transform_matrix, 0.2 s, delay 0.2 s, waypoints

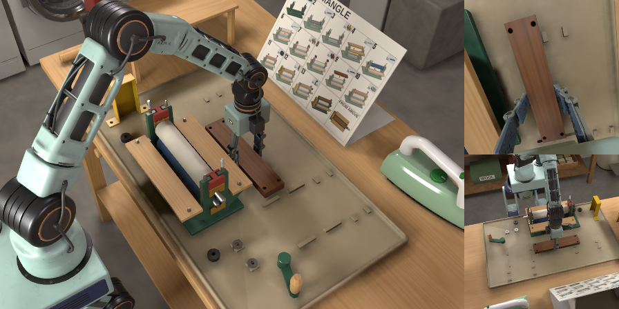R 555 68 34, 0 0 -100, 100 0 0, 59. Base. Camera -9 -695 1112, 37 55 -75, 83 -56 0
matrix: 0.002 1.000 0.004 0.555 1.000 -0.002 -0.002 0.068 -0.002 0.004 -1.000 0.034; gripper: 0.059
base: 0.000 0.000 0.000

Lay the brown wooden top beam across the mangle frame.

matrix: 0.002 1.000 0.007 0.555 1.000 -0.002 -0.001 0.068 -0.001 0.007 -1.000 0.048; gripper: 0.050
